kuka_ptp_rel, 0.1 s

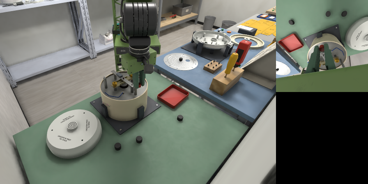R joints -1 34 95 0 51 -31, 869 16 195, 0 0 -100, 53 -85 0, 15. Torso joints 568. Base. Camera 1347 -14 585, -75 4 -66, 5 100 0

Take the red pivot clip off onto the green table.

PTP_REL {A1 -0.58, A2 1.68, A3 -3.65, A4 -0.04, A5 2.03, A6 2.89}
GRIP(0.0)
